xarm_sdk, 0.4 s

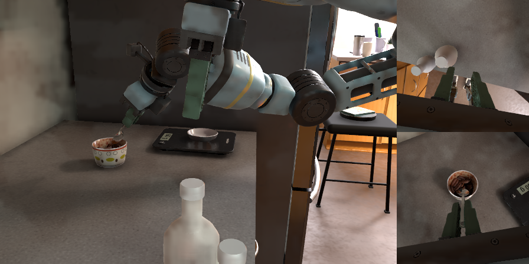R 722 -143 132, 55 -37 -75, -36 -91 19, 8. L 534 154 248, 15 1 -99, 5 -100 -1, 30. Camera 460 606 363, 14 -94 -31, -99 -15 2
right.set_servo_cartesian([722.2, -142.5, 132.1, 166.1, -39.8, -12.5])
right.set_gripper_position(63)
left.set_servo_cartesian([533.5, 153.5, 248.4, -179.7, -8.8, 2.6])
left.set_gripper_position(229)

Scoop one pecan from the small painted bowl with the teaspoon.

right.set_servo_cartesian([733.1, -150.2, 123.7, 170.3, -31.1, -15.0])
right.set_gripper_position(3)
left.set_servo_cartesian([533.5, 153.6, 248.3, -179.7, -8.8, 2.6])
